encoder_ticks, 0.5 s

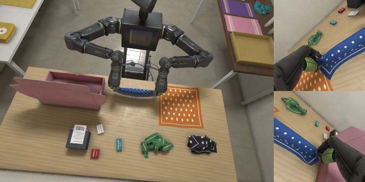R joints 103 42 -92 120 65 -84 80, 473 -124 151, 1 -1 -100, 100 -2 1, 0, tips 15 47 121, 19 59 127, 3 55 125, -13 49 122, -27 51 109. L joints 97 46 -85 120 64 -85 73, 476 145 149, 0 0 -100, -100 1 0, 0, tips 18 -47 122, 30 -54 126, 4 -51 125, -12 -47 122, -27 -49 109. Torso joints 323. Base. Camera 931 -47 1082, -43 6 -90, -7 99 10
3223,2529,999,3410,2787,1092,2958,0,15,47,121,19,59,127,3,55,125,-13,49,122,-27,51,109,3154,2574,1078,3409,2776,1077,2878,0,18,-47,122,30,-54,126,4,-51,125,-12,-47,122,-27,-49,109,323,0,0,2048

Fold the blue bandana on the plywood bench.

3233,2550,996,3523,2789,1054,3041,0,19,69,109,20,37,117,4,47,121,-13,49,122,-27,51,109,3153,2606,1083,3523,2779,1037,2950,0,19,-70,109,19,-36,118,5,-43,121,-12,-48,122,-27,-50,109,323,0,0,2048
